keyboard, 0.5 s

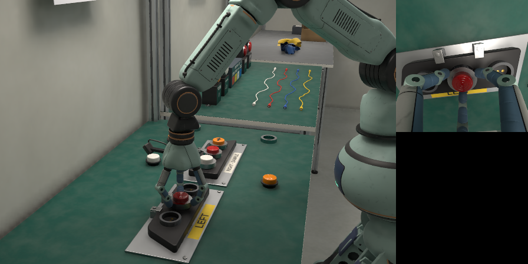R -33 520 951, 0 100 0, 81 0 59, 51, tips 0 -34 146, 30 18 146, -26 17 146. Base. Camera 1368, 1 34 94, 100 -1 0

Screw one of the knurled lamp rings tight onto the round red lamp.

> d1 r2 q1 x14 thumb 0 -13 4 index 18 11 7 middle -16 11 7
